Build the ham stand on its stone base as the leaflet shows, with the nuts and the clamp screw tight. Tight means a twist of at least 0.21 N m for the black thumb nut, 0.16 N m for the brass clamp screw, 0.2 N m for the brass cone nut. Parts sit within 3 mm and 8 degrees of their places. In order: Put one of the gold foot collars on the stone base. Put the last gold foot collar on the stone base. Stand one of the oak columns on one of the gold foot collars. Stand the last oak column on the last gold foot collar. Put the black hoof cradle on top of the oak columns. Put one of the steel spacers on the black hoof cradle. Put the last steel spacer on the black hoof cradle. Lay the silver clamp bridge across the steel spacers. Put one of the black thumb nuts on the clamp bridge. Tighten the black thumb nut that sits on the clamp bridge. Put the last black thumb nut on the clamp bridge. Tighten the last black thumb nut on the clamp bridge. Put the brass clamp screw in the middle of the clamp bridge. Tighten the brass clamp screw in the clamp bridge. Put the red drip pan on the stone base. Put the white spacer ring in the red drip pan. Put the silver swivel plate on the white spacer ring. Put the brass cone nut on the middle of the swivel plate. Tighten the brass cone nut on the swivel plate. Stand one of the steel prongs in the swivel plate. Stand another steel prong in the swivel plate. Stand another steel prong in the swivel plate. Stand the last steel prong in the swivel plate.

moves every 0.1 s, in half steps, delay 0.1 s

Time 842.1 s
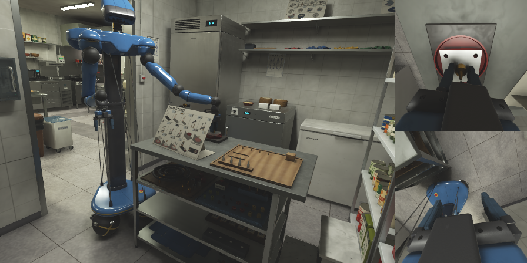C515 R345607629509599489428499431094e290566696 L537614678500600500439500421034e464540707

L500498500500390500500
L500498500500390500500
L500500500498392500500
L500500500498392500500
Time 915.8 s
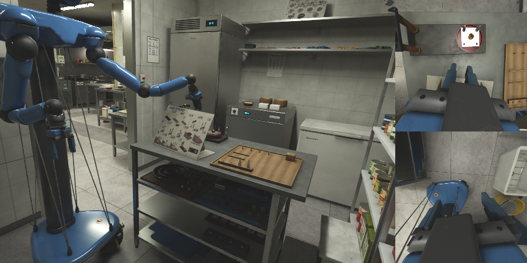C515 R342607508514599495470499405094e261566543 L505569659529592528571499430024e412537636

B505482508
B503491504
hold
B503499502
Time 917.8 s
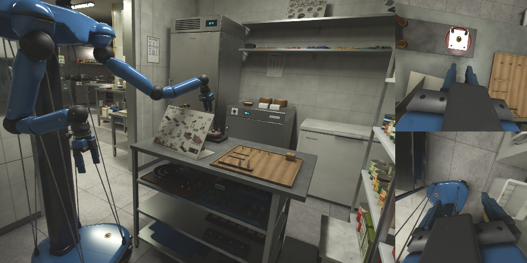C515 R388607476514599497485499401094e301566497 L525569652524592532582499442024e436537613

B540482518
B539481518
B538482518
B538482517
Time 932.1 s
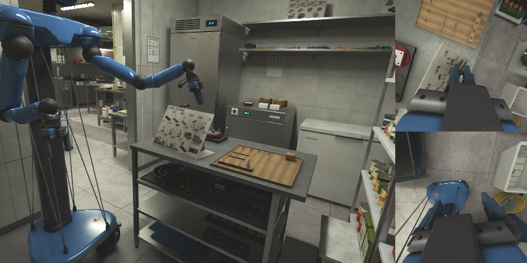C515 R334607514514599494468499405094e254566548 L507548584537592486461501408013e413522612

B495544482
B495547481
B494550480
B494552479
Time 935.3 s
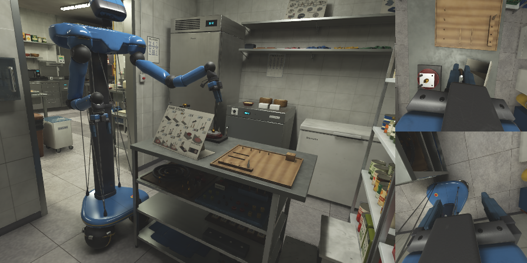C515 R352607599512599491443499418094e284566654 L538548618532592476437501422013e454522671

L503546540
L507566556
L507576564500498500500
L507582568
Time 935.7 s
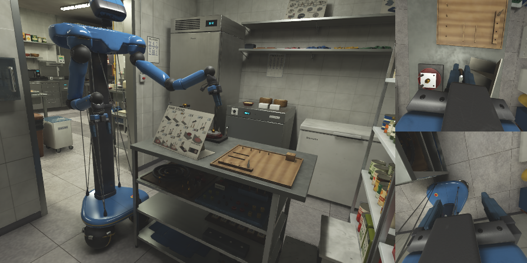C515 R352607599512599491443499418094e284566654 L538557626532592476437501422013e453529675

L507580568500498500500
L507580568500498500500
L505580570500496500500
L505582570
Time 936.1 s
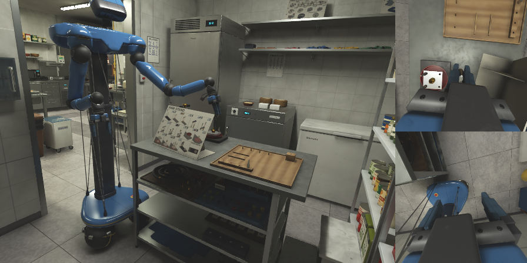C515 R352607599512599491443499418094e284566654 L540575641532592476439501421013e450539685

L507582568498498500500
L507580566498496500500
L507576564
L505566552500496500500
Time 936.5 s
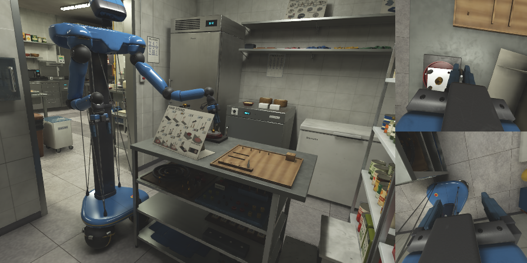C515 R352607599512599491443499418094e284566654 L542593656532592476441500419013e446546693

L503554538
L502540522
L500526512
L500512504
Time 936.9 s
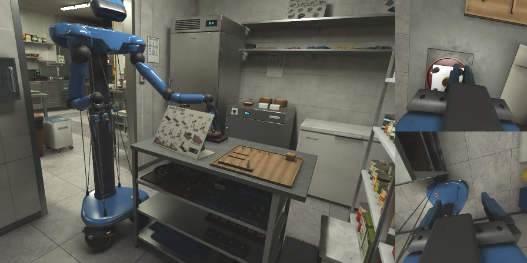C515 R352607599512599491443499418094e284566654 L543606665533592476442500418013e446548697

L498504500
hold
hold
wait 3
L492504502
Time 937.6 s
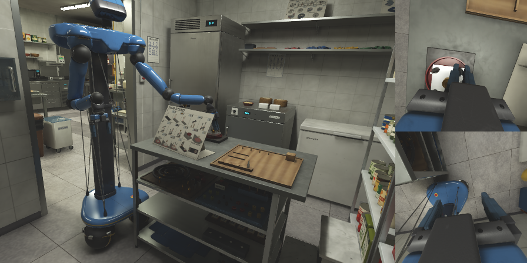C515 R352607599511599491443499418094e284566654 L543608665533592477442500418013e446548697

L486508502
L490510502
L496508500
L498508500
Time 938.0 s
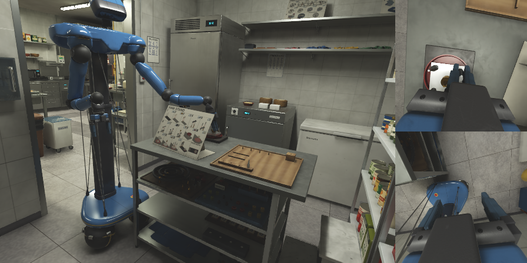C515 R352607599511599491443499418094e284566654 L541609665533592477442500418013e444550698

L500508500
L500508500
L500508500
hold
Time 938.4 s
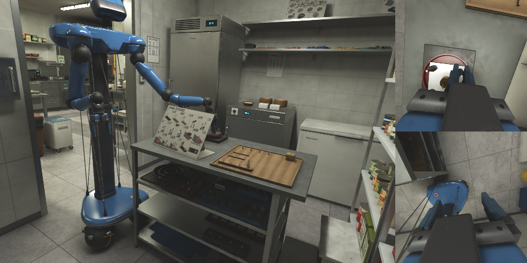C515 R352607599511599491443499418094e284566654 L541611665533592477442500418013e444550698

hold
hold
hold
L500506500
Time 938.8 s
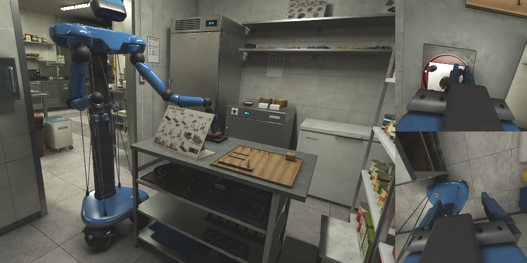C515 R352607599511599491443499418094e284566654 L541612665533592477442500418013e444550698

L500512500
hold
hold
hold
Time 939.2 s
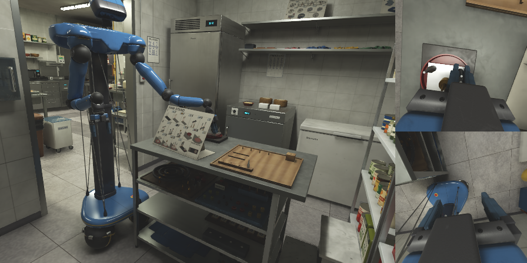C515 R352607599512599491443499418094e284566654 L541614665533592477442500418013e444550698

L500500500500500500510
hold
hold
hold
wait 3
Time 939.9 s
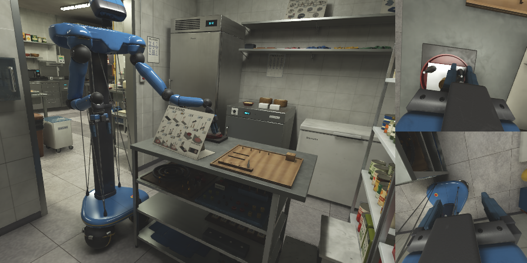C515 R352607599511599491443499418094e284566654 L541614665533592477442500418023e444550698

hold
L498474502
L498446500
L500428498
L498422490
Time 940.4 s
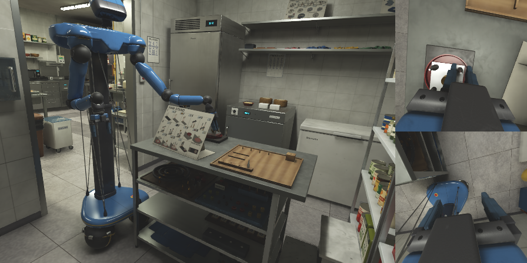C515 R352607599511599491443499418094e284566654 L541606665533591477442500418023e444550698

L497418470500502500500
L495420452500504500500
L495422444502504500500
L493420438502504500500
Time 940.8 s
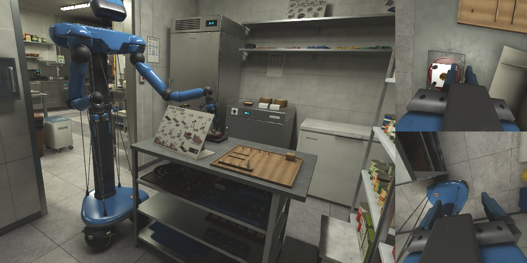C515 R352607599511599491443499418094e284566654 L540588658533591476441500419023e445549695

L493420438
L493422440500504502500
L493422442
L493420440500502500500
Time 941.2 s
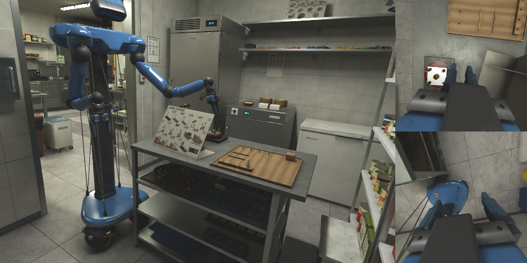C515 R352607599511599491443499418094e284566654 L538571644532592476439500421023e448542688

L493420440500502500500
L491422440500504500500
L493424440
L493426444500502500500
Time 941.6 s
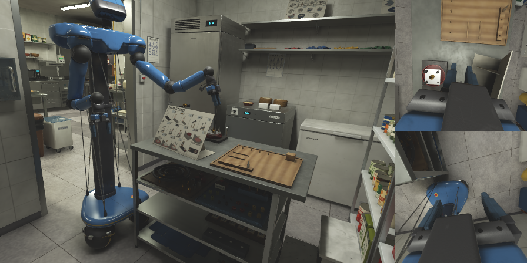C515 R352607599511599491443499418094e284566654 L536553631531592475437501422023e452533679

L495438454
L495456468
L498476484
hold
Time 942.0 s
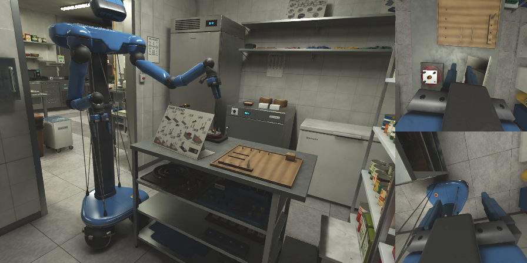C515 R352607599512599491443499418094e284566654 L535542622531592475437501423023e455523672

L500500500
hold
hold
B501495502
